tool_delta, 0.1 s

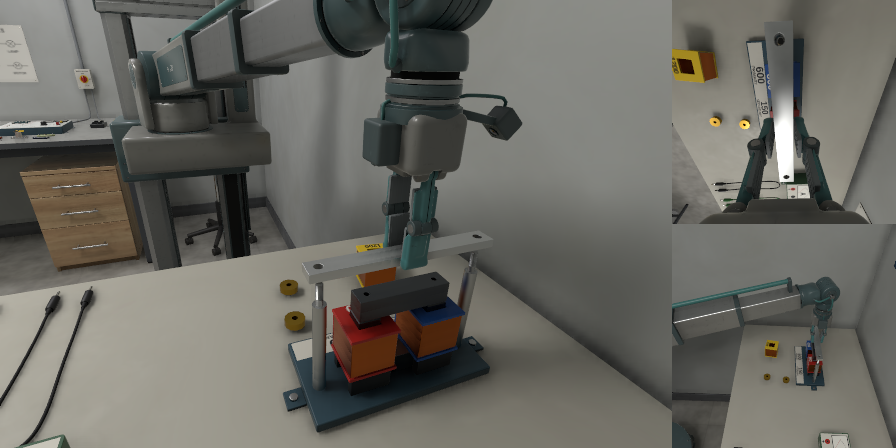R 75 172 319, 0 100 0, 36 0 -93, 23. Camera 349, 1 42 91, 100 -2 0

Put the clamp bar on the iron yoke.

R501500511500500500477
